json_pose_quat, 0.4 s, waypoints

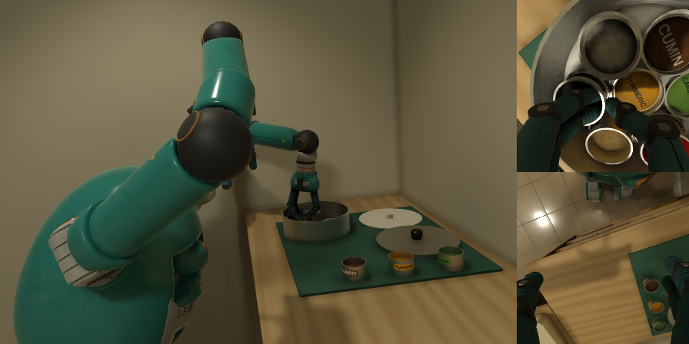R 299 -54 312, 0 0 -100, 0 100 0, 126, tips 0 -75 146, 12 74 147, -12 74 147. L 341 435 51, -13 4 -99, 94 -30 -13, 3, tips 0 10 146, 12 -9 146, -12 -10 146. Base. Camera 531 -819 476, -24 95 -21, 97 22 -10
{"right": {"position": [0.299, -0.054, 0.312], "rotation": [0.000, 0.000, 1.000, 0.000], "gripper": 0.126, "thumb": [0.000, -0.075, 0.146], "index": [0.012, 0.074, 0.147], "middle": [-0.012, 0.074, 0.147]}, "left": {"position": [0.341, 0.435, 0.051], "rotation": [0.054, -0.805, -0.590, 0.040], "gripper": 0.003, "thumb": [0.000, 0.010, 0.146], "index": [0.012, -0.009, 0.146], "middle": [-0.012, -0.010, 0.146]}, "base": [0.000, 0.000, 0.000]}

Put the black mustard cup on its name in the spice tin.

{"left": {"position": [0.341, 0.435, 0.063], "gripper": 0.015, "thumb": [0.000, 0.017, 0.145], "index": [0.012, -0.016, 0.146], "middle": [-0.012, -0.017, 0.146]}}
